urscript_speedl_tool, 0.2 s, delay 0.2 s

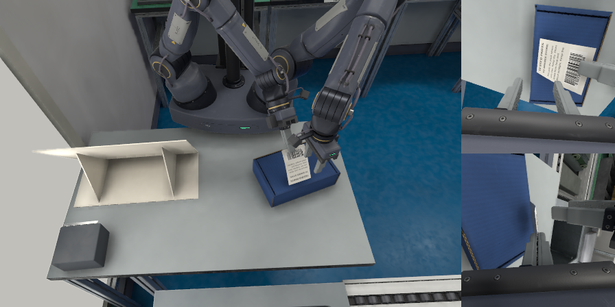R 155 721 539, 26 66 -70, 23 -75 -62, 0. L 212 711 483, 0 100 0, -35 0 94, 48. Base. Camera 891, -3 81 59, 100 4 0

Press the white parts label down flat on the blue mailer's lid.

speedl(in_tool([-0.001, -0.116, 0.010, 0.00, 0.00, 0.00]), a=5) # right
rq_move(253) # right
speedl(in_tool([-0.003, 0.061, 0.100, 0.00, 0.00, 0.00]), a=5) # left
rq_move(143) # left
set_base([0.000, 0.000, 0.00])
